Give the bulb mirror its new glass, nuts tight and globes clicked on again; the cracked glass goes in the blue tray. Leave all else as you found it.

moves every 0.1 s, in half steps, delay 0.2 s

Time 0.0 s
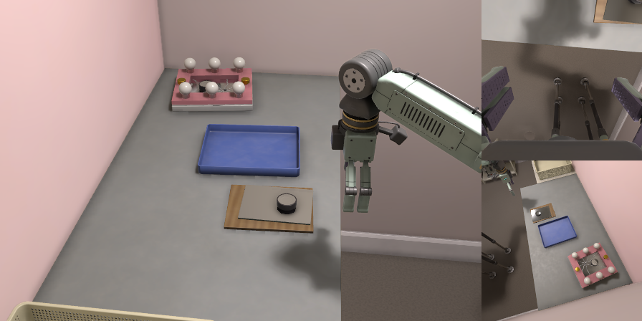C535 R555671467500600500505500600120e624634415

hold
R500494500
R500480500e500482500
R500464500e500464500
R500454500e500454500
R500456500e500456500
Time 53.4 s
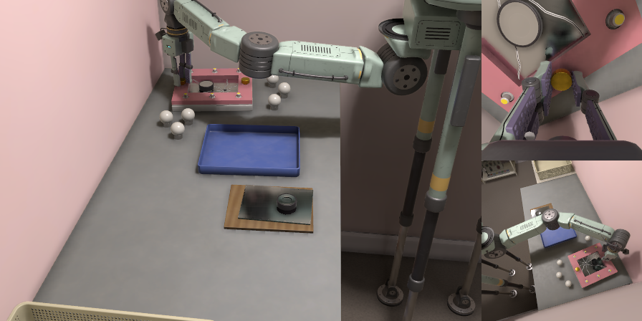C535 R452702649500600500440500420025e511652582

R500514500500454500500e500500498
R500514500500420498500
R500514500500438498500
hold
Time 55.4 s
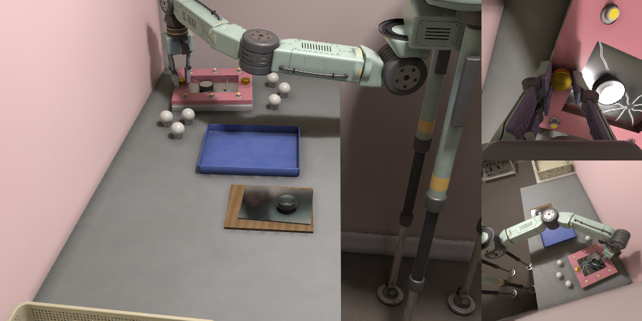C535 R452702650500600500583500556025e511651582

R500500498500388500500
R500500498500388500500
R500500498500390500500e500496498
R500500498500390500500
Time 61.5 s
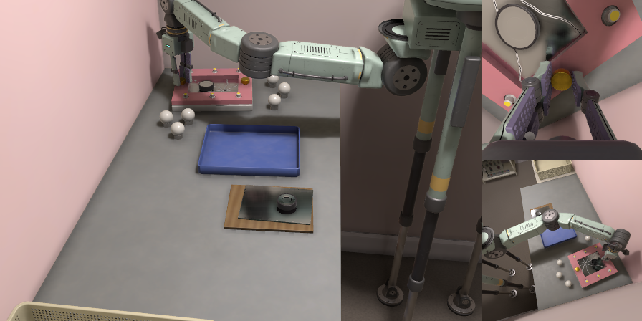C535 R452701649500600500435500424026e511653582

R500500500500432500500
R500500500500402500500
R500500500500392500500e502494498
R500500500500390500500
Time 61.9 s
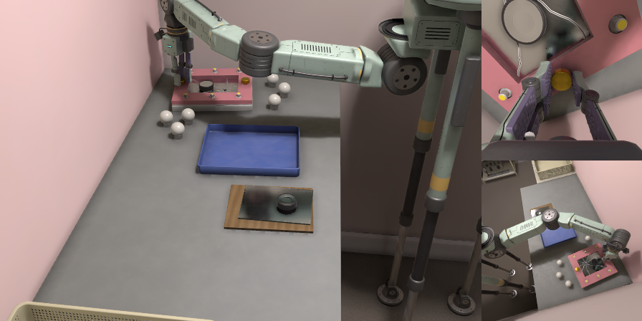C535 R452701649500600500464500407025e511652582

R500500500500390500500
R500500500500392500500e500498500
R498500500500390500500
R498500500500388500500
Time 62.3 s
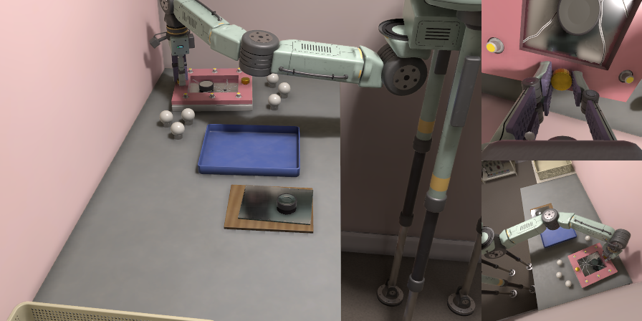C535 R452701649500600500543500410025e511651582

R498500500500388500500e502494498
R500500498500390500500
R500500498500392500500
R500500498500390500500e500496498
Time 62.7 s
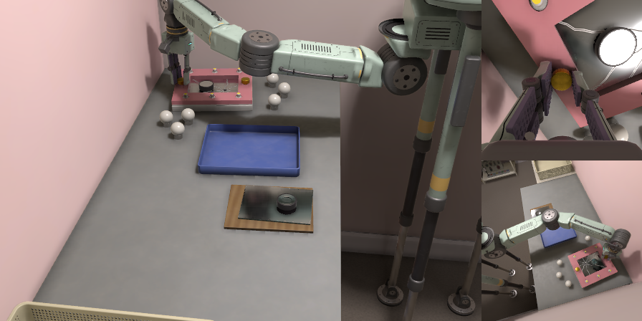C535 R452701650500600500596500471025e511651582

R500500498500390500500
R500500498500390500500
R500500498500392500500e500494498
R500500498500390500500
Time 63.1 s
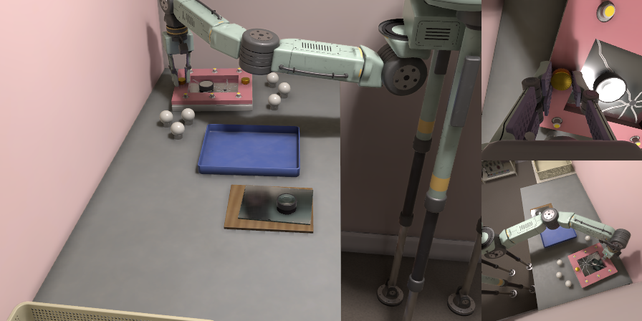C535 R452701650500600500587500550025e511651582

R500500498500390500500
R500500498500390500500e500496498
R500500498500388500500
R500500498500392500500e500494500
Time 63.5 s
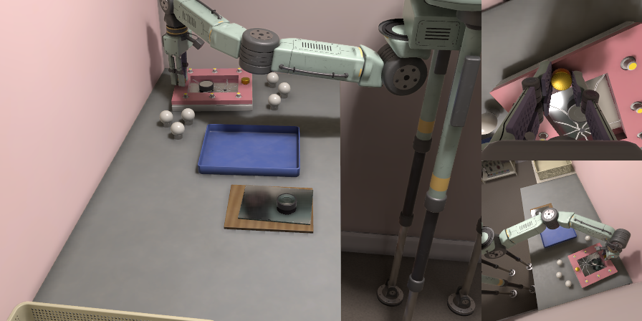C535 R452701650500600500523500597025e511650582

R500500498500390500500
R500500498500390500500e500494500
R500500498500390500500
R500500500500390500500e502496498
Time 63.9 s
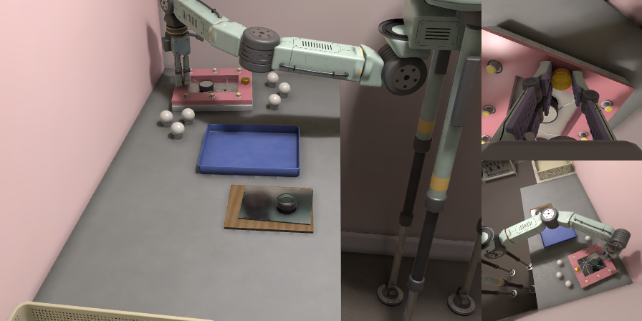C535 R452701649500600500444500583025e511649582

R500500500500390500500
R500500500500392500500e502492500
R500500500500390500500
R500500500500414500500
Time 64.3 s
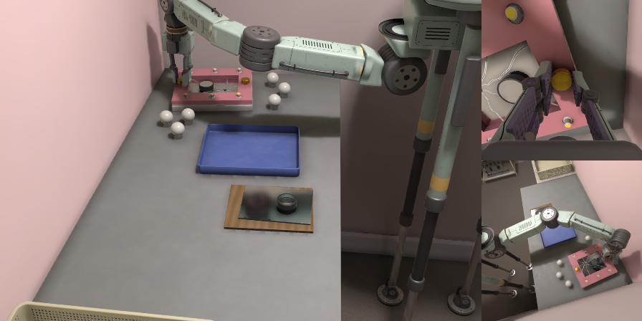C535 R452701649500600500401500515025e512648582

R500500500500458500500
R500500500500490500500
hold
hold
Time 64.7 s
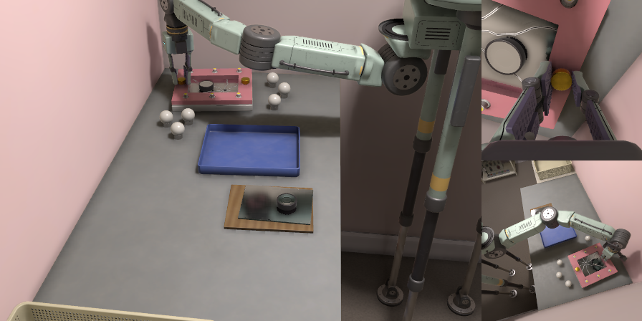C535 R452701649500600500405500467025e512648582

R500500500500500500510
R500500500500500500508
hold
hold
R500500500500524500500
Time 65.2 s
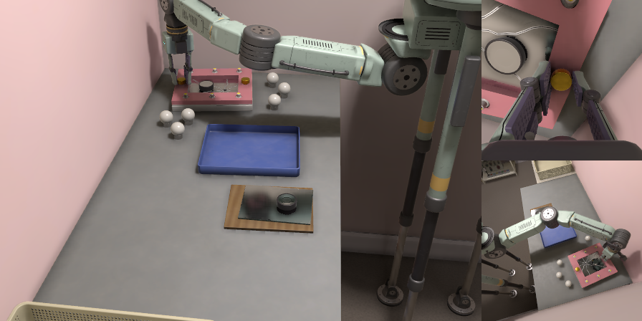C535 R452701649500600500406500467034e512648582

R500500500500568500500e500498500
R500500500500598500500
R500500500500610500500
R500500500500610498500e502504498
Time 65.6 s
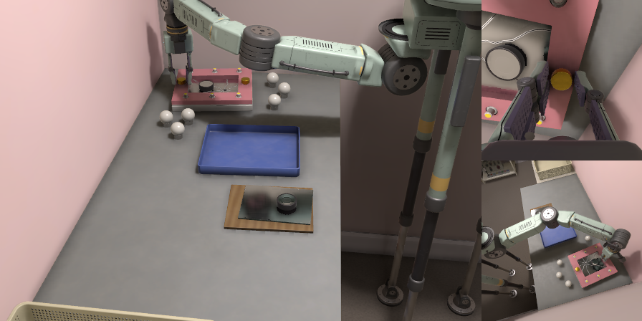C535 R452701649500600500400500499033e512648582

R500500500500610498500
R500498500500610500500
R500502500500610500500e500502500
R500500500500612500500
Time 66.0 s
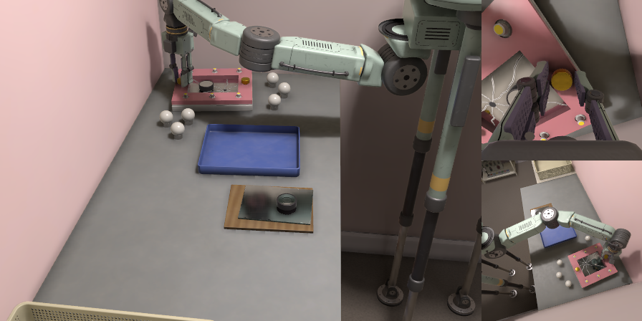C535 R452701649501600500424500565033e511649582

R500498500500610500500
R500500500500610500500e500502500
R500502500500610500500
R500500500500610500500
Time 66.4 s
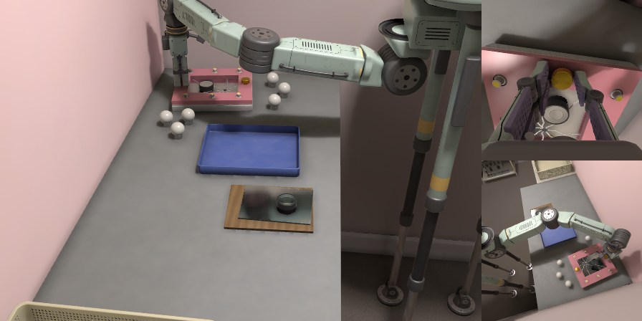C535 R452701649500600500506500600033e511650582

R500500500500610500500e500500500
R500500500500610500500
R500500500500610500500
R500500500500608500500e500502498
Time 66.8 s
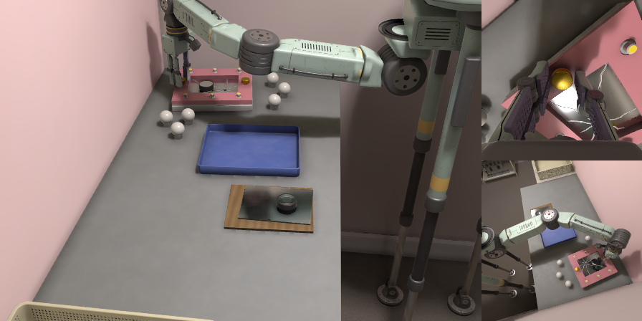C535 R452701649500600500570500571033e511650582

R500500500500612500500
R500498500500612500500e500496502
R500502500498608500500
R500500500500608500500
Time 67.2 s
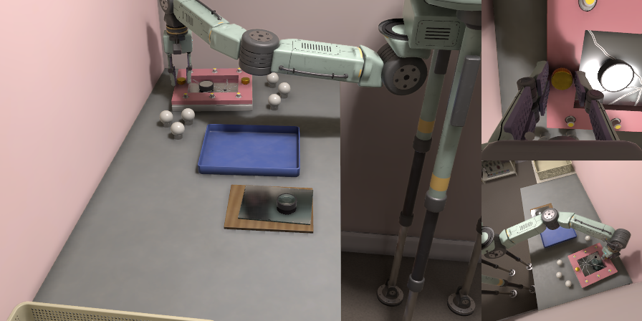C535 R452701649500600500600500496033e511651582

R500500500500608500500e500502498
R500500500500610500500
R500500500500610500500e500496500
R500500500500610500500
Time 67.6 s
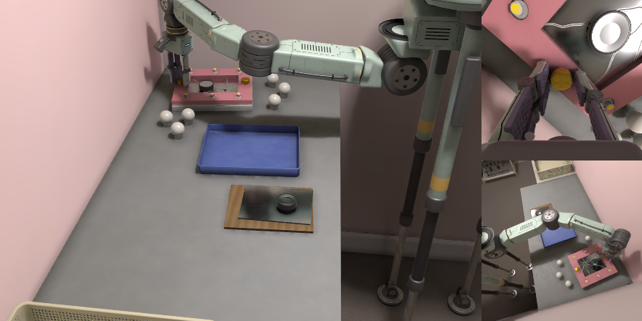C535 R452701649500600500557500418033e511651582

R500498500500610500500
R500500500500610500500e500504498
R500502500500608500500
R500500500500584500500
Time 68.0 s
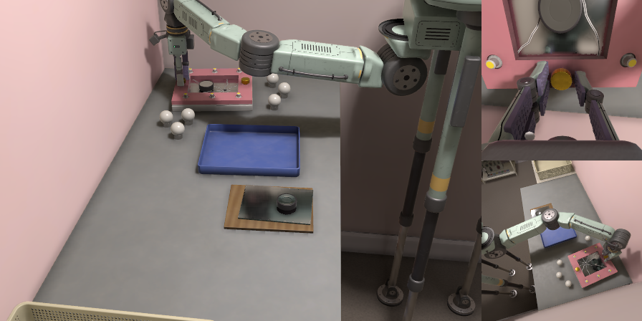C535 R452701649500600500478500402033e511652582

R500500500500540500500
hold
hold
R500500500500500500481
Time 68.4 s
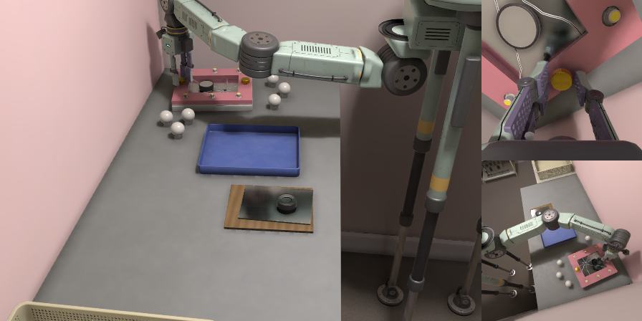C535 R452701649500600500435500424033e511653582

hold
hold
hold
hold
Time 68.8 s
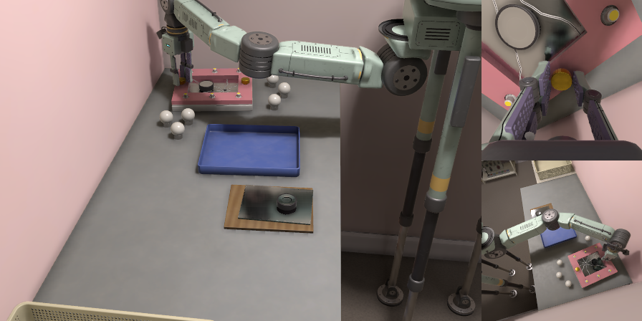C535 R452701649500600500435500424026e511653582

hold
hold
hold
R500500500500474500500e500494500
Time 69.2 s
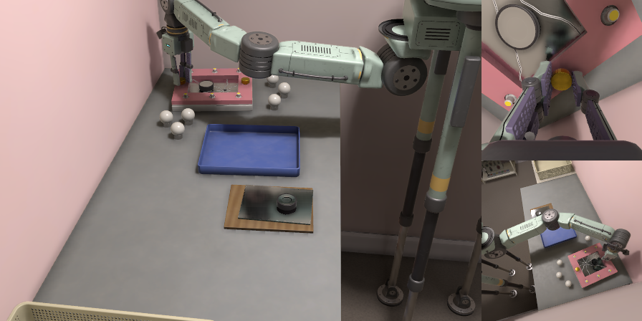C535 R452701649500600500435500424025e511653582

R500500500500430500500
R500500500500402500500e500496502
R500500500500394500500
R500498500500390500500e502496498
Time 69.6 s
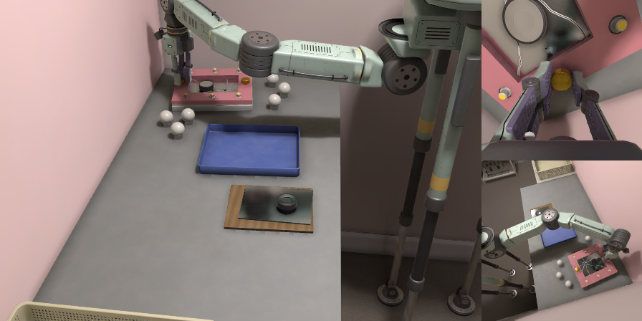C535 R452701649500600500464500407025e511652582

R500498500500388500500
R498498500500392500500e502496500
R498498500500392502500
R498498500500390502500e500492502
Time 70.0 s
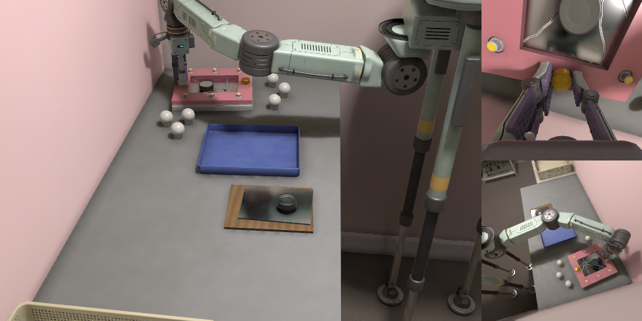C535 R452701649500600500535500406025e511652582

R498498500500390500500
R498498498500390500500
R500498498500388500500e500496498
R500498498500390500500
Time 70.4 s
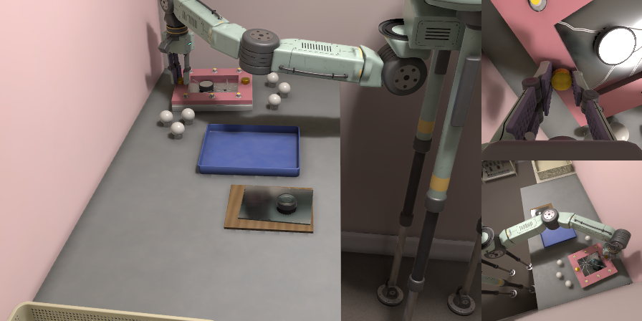C535 R452701650500600500595499469025e511651583

R500496498500390500500
R500496498500390500500e500494500
R500496498500390500500
R500496498500392500500e500494500
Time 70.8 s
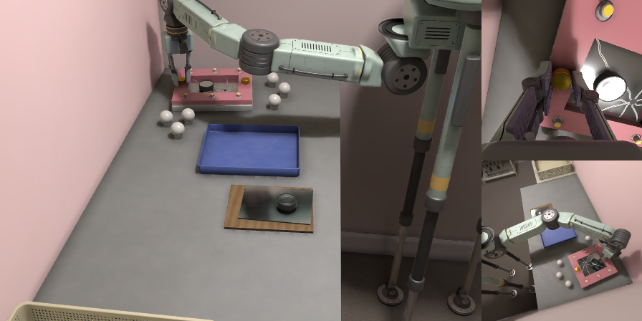C535 R452701650501600500592500540025e511651582

R500496498498390500500
R500496498498390500500e502492502
R500496498500390500500
R500496498500392500500
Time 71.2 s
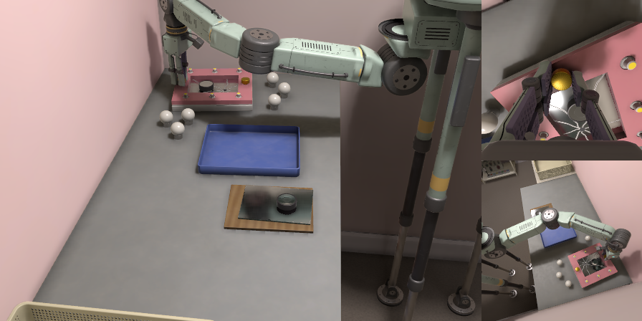C535 R452701650501600500522500597025e511650582

R500494498500390500500e500492500
R500494498500388500500
R502494498500392500500e500490500
R502494500500392500500
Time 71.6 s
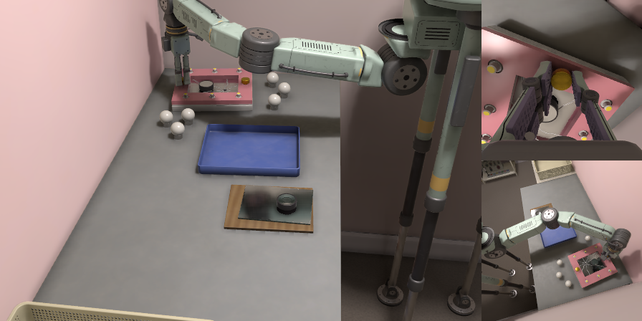C535 R452701649500600500444500583025e511649582

R500494500500390500500e502490500
R500494500500390500500
R500494500500390500500
R500494500500416500500e502494500
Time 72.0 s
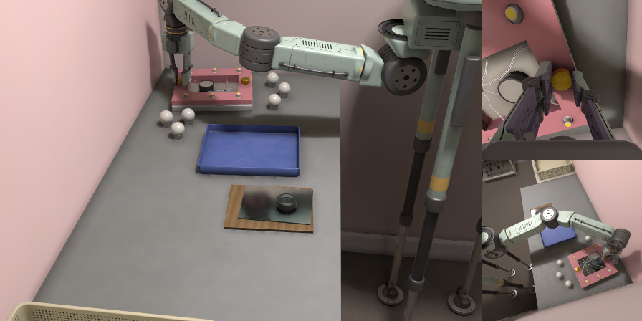C535 R452701649500600500401500516025e512648582

R500494500500458500500
hold
hold
R500494500500500500510
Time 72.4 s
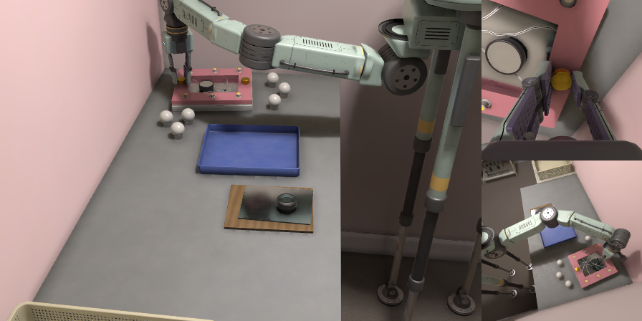C535 R452701649500600500405500468025e512647582

R500494500500500500508
hold
hold
R500502500500508500500
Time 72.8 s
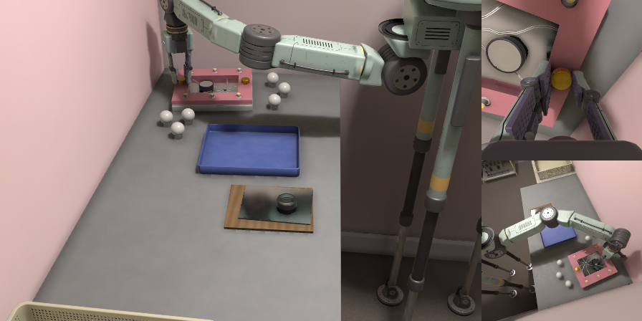C535 R452700649500600500406500467030e512647582

R500502500500546500500
R500502500500586500500e500502500
R500502500500606500500
R502500500500610500500
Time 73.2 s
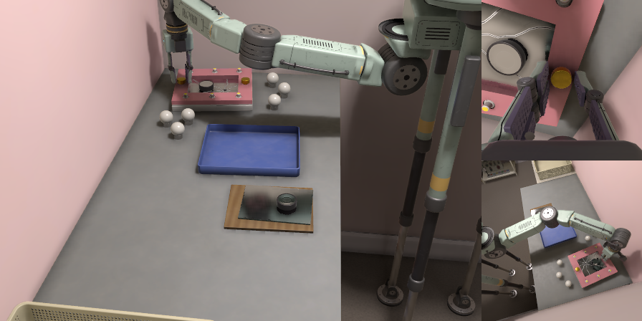C535 R452700649500600500401500490033e512647582

R502500500498612500500e500504502
R500500500498610500500
R500500500500608500500e500500500
R500502500500610500500
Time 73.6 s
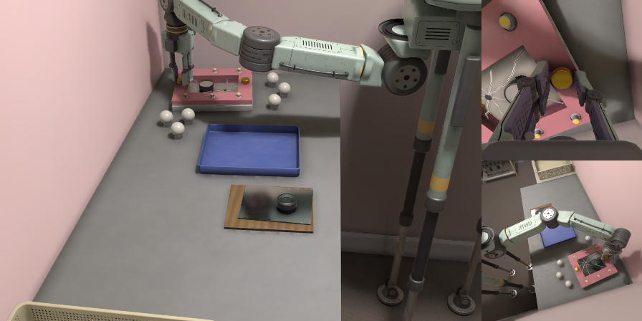C535 R452700649500600500425500566033e511648582

R500500498500610500500
R500502500500610498500e500504502
R498500500500610500500
R500500500500610500500
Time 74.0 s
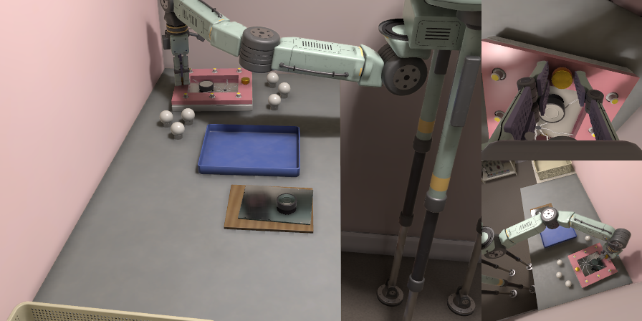C535 R452700649500600500497500600033e511649582

R500500500500608500500e500500502
R500502500500608500500
R500500500500610500500
R500500500500610500500e500500500
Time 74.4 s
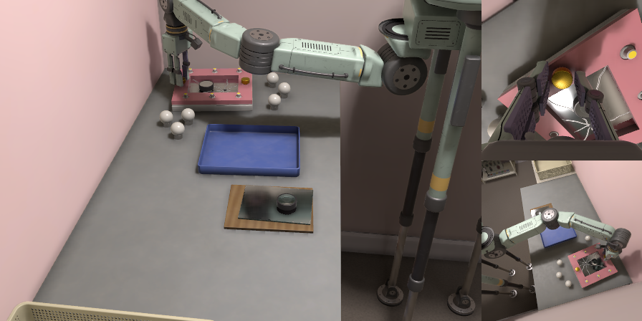C535 R452700649500600500571500570033e511650582

R500500500500610500500
R500500500500610500500
R502502500500608500500e500500498
R500500500500610502500
